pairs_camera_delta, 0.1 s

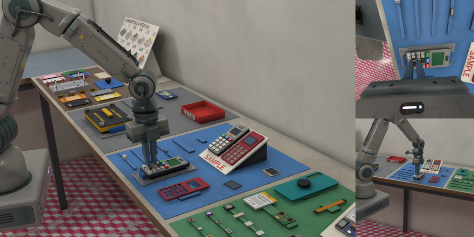R -76 117 1311, 7 93 36, 89 -23 40, 8. Base. Camera 631, -7 -93 -36

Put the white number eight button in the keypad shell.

position x=+0 y=+7 z=+1 rotation rx=-0.1 ry=+0.1 rz=+0.1 grip=-1 | base forward=+0 left=+0 turn_left=+0.0
